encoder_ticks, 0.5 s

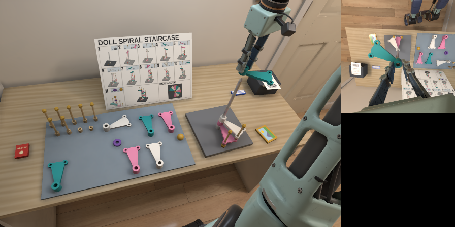R joints 70 31 42 80 -21 77 -34, 423 -362 357, 0 0 -100, -10 100 0, 25. Torso joints 366. Base. Camera 62 152 770, 52 -37 -77, -47 -88 10
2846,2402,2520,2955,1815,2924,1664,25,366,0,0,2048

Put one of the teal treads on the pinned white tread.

2867,2406,2512,3029,1819,2834,1661,20,366,0,0,2048
